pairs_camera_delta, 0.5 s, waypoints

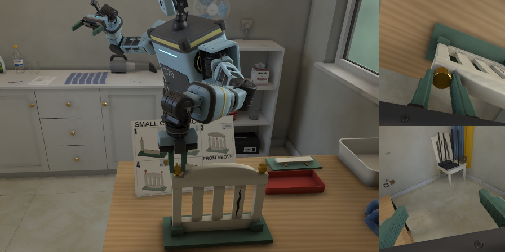R -502 -455 1542, -40 63 -66, -91 -27 30, 110. L -36 128 986, -2 90 44, 97 -8 21, 26. Base. Camera 812, 3 -90 -43

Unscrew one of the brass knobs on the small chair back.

R: position x=+0 y=+0 z=+0 rotation rx=-0.1 ry=+0.0 rz=+0.0 | L: position x=-1 y=-1 z=+0 rotation rx=+1.0 ry=-61.2 rz=-30.3 grip=-10 | base forward=+0 left=+0 turn_left=+0.0
